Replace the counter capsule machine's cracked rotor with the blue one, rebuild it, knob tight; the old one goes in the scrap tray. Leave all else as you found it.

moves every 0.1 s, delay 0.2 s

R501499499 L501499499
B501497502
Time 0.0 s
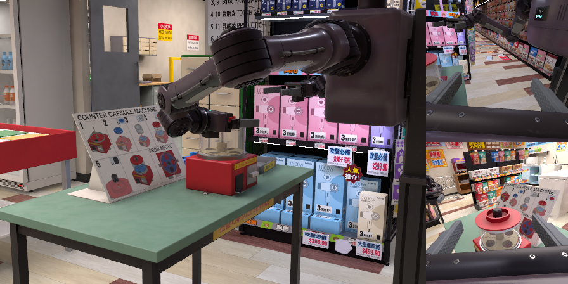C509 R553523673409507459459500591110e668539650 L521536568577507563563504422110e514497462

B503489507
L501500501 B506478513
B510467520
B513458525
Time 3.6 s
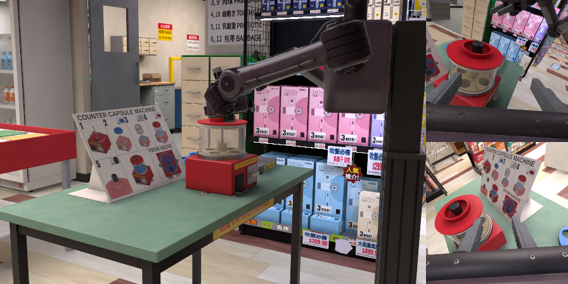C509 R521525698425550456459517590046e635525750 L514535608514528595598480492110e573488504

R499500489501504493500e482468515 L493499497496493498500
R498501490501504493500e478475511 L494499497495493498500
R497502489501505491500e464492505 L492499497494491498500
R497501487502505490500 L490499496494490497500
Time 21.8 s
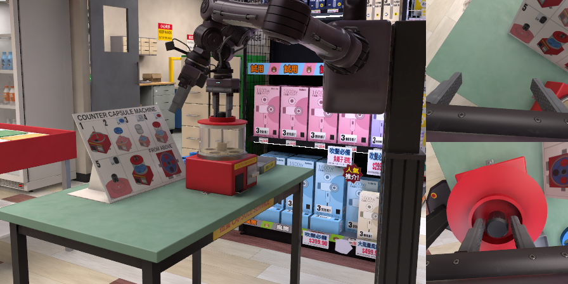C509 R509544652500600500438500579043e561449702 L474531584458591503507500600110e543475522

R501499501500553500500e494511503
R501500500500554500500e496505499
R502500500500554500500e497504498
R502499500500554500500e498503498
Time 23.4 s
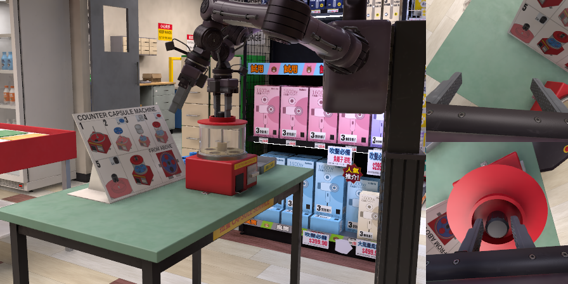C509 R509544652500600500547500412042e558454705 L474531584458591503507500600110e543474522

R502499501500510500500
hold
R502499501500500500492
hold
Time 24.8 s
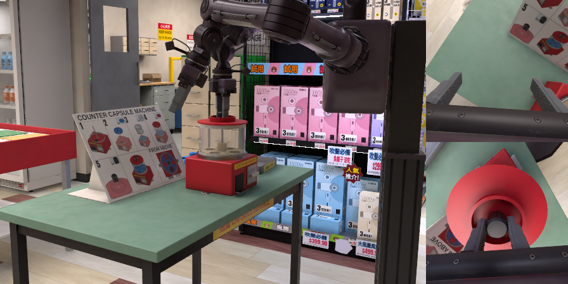C509 R509544652500600500562500422033e560450703 L474531584458591503507500600110e543474522

R502499501500446500500
R502499501500446500500e507487488
R502499501500446500500
R502499500500446500500
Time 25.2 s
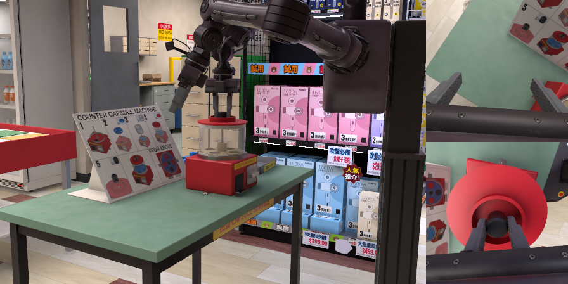C509 R509544652500600500600500493033e563444699 L474531584458591503507500600110e543475522

R502499500500447500500e507489485
R502499500500446500500
R502499501500446500500e503495490
R502499501500446500500e500499496
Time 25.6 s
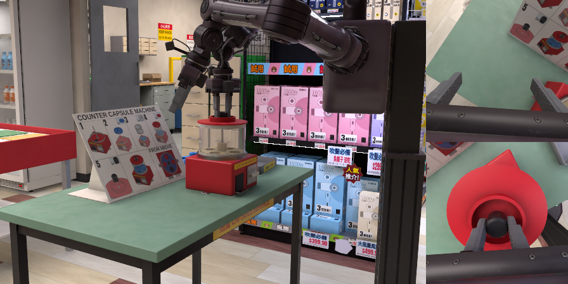C509 R509544652500600500572500569033e567439693 L474531584458591503507500600110e543475522

R502499501500446500500e499500497
R502499500500446500500e499500497
R502499500500447500500e498502498
R502499500500447500500e498502499
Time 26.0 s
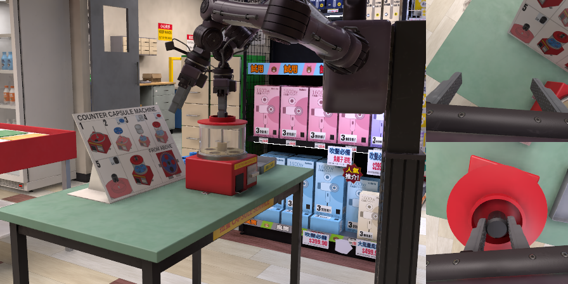C509 R509544652500600500497500600033e568438692 L474531584458591503507500600110e543474522

R502499500500446500500e498503500
R502499500500446500500e498502499
R502499500500446500500e499501498
R502499500500446500500e498501499
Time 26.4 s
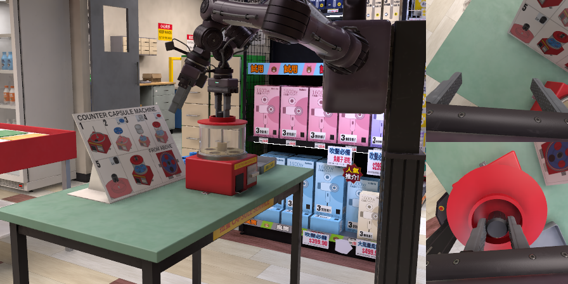C509 R509544652500600500424500565033e568438692 L474532584458591503507500600110e543475522

R502499500500446500500e498501499
R502500500499446500500e499501498
R502500500499446500510e498502499
R502500500500446500500e498502499
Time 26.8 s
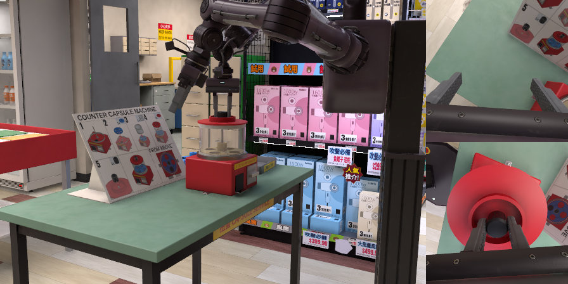C509 R509544652500600500401500488033e568438692 L474531584458591503507500600110e543475522

R502500500500451500500
R502500500500470500500
hold
hold
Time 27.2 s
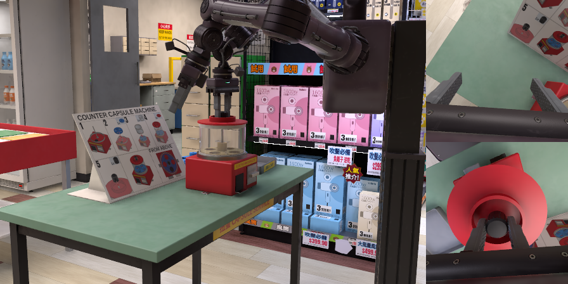C509 R509544652500600500436500423041e569437690 L474531584458591503507500600110e543475522

R501499502
hold
hold
hold
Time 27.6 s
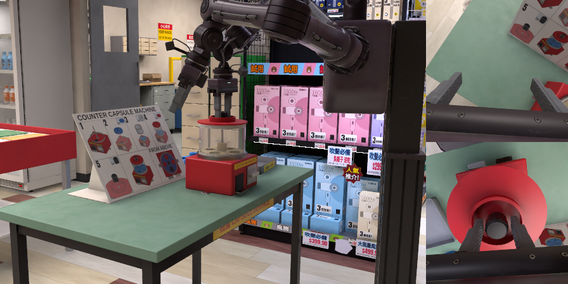C509 R509544652500600500439500421043e569437690 L474531584458591503507500600110e543474522

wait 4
R501500500
hold
R501499501
R501499501
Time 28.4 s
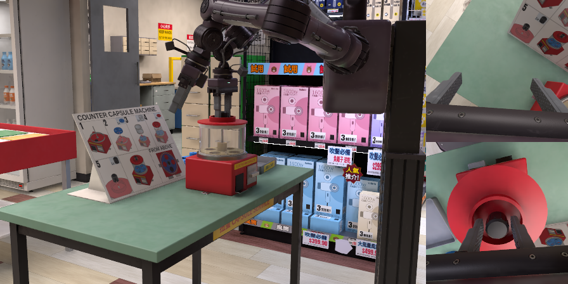C509 R509544652500600500438500421043e569437690 L474531584458591503507500600110e543474522

R501499501500512500500
R502499501500534500500
R501499501500549500500
R501500501500553500500
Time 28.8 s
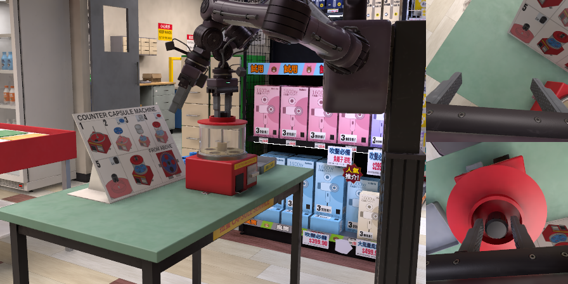C509 R509544652500600500421500439043e568438692 L474531584458591503507500600110e543474522

R501500501500554501500
R502500500500554501500
R502499500500554500500
R502499501500553500500
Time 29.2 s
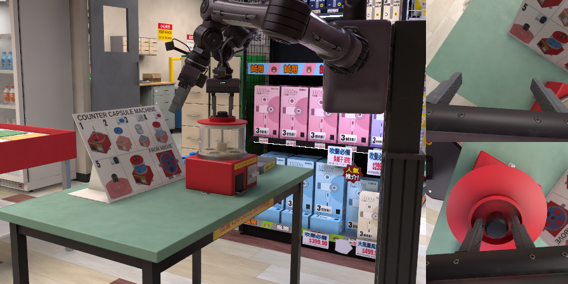C509 R509544652500600500401500517043e564444698 L474531584458591503507500600110e543474522

R501500501500553500500
R501500501500554500500
R502499501500554500500
R502499500500553500500
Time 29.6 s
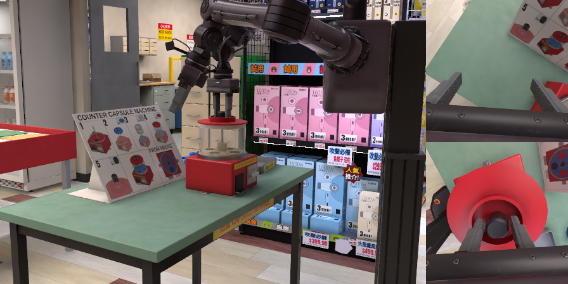C509 R509544652500600500447500585043e560450703 L474531584458591503507500600110e543474522

R501499500500553500500e494512502
R501500501500554500500e497504499
R502500501500554500500e498502498
R502499500500554500500e499500497
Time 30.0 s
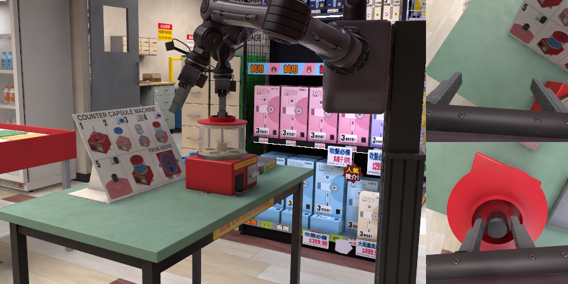C509 R509544652500600500527500596043e558454705 L474531584458591503507500600110e543474522

R502499500500554500500e499500496
R502499501500553500500e498501497
R502500501500553500500e499500497
R501500501500554500500e498502497
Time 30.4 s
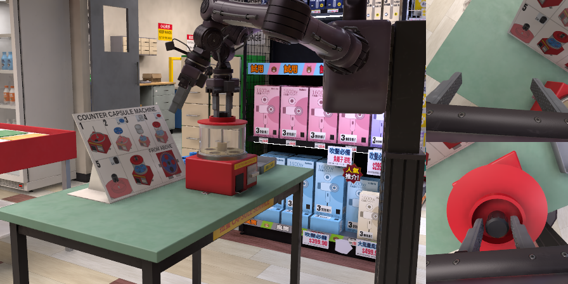C509 R509544652500600500589500545043e558454705 L474531584458591503507500600110e543474522

R501499500500554500500e498501497
R502499500500554500500e499500497
R502499501500554500500e499501498
R502499501500554500500e499501498
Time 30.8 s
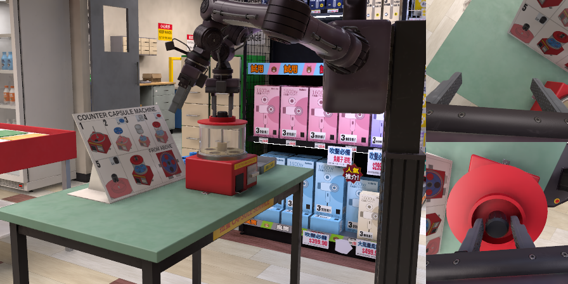C509 R509544652500600500593500464043e558454705 L474531584458591503507500600110e543474522

R501499501500553500483e498503499
R502500501500551500500e498502498
R501500501500539500500e499500498
R501499500500518500500
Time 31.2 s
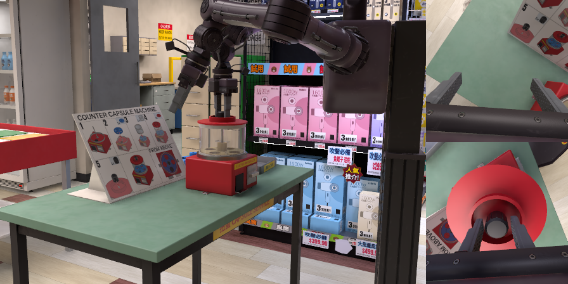C509 R509544652500600500538500407043e558454705 L474531584458591503507500600110e543474522

hold
hold
hold
R502499500500500500492
hold
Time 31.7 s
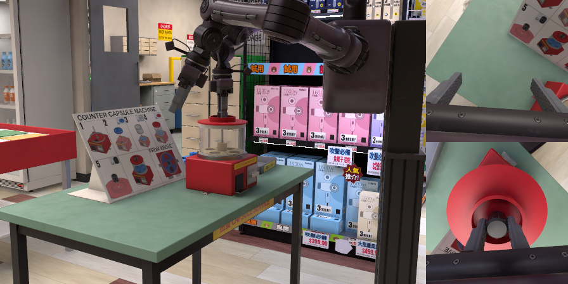C509 R509544652500600500522500403033e558454705 L474531584458591503507500600110e543474522

hold
R502499500499477500500
R502499500499454500500e504490493
R502499500500447500500
R502499500500446500500
R502499500500446500500e506487490
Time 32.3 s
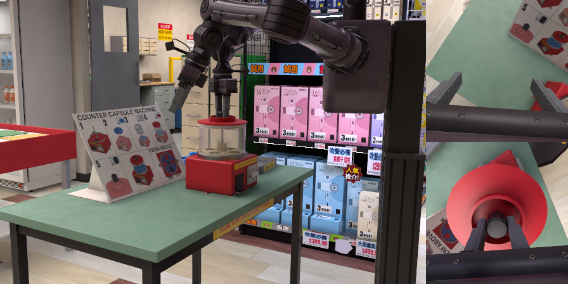C509 R509544652500600500570500429033e560450702 L474531584458591503507500600110e543474522

R502499500500446500500
R502499500500446500500e506488488
R502500500500446500500
R502500500500446500500e507489486
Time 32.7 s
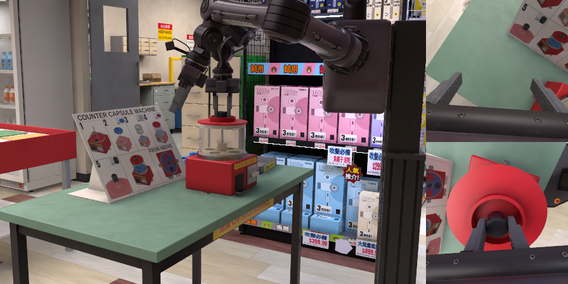C509 R509544652500600501600500505033e563444698 L474531584458591503507500600110e543474522

R502500500500446500500
R501500500500446500500
R501500500500446500500
R501500500500446500500e500499495
